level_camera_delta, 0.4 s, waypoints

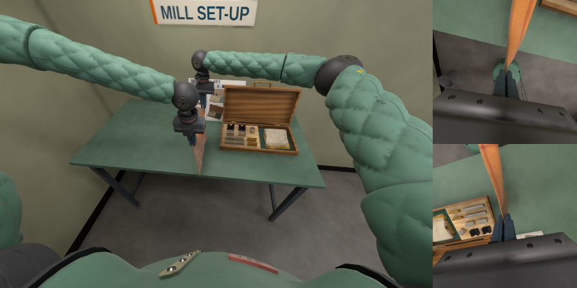R -68 430 666, -1 99 -13, -99 0 11, 2. L -98 440 410, 0 100 -1, 99 0 -11, 3. Base. Head 3 47. Camera 1583, 0 74 67, 100 0 0

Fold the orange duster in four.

R473530503500499500502 L473530502500500500498 B500500500 E501499
